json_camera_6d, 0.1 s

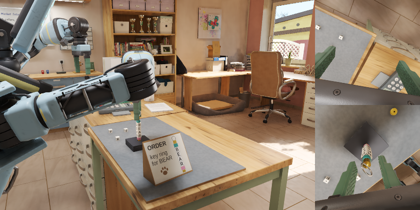R -81 44 977, 2 97 23, -8 23 -97, 39. L -359 -164 1140, 1 97 25, -64 -18 74, 110. Base. Camera 425, -1 -97 -25
{"right": {"position": [-0.081, 0.044, 0.977], "rotation": [0.997, -0.002, -0.081, -0.079, 0.229, -0.970], "gripper": 0.039}, "left": {"position": [-0.359, -0.164, 1.140], "rotation": [-0.766, 0.167, -0.620, -0.642, -0.181, 0.745], "gripper": 0.110}, "base": [0.000, 0.000, 0.000]}

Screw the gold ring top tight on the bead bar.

{"right": {"position": [-0.081, 0.044, 0.977], "rotation": [0.929, -0.108, 0.354, 0.369, 0.207, -0.906], "gripper": 0.008}, "left": {"position": [-0.358, -0.163, 1.141], "rotation": [-0.766, 0.166, -0.621, -0.642, -0.181, 0.745], "gripper": 0.110}, "base": [0.000, 0.000, 0.000]}
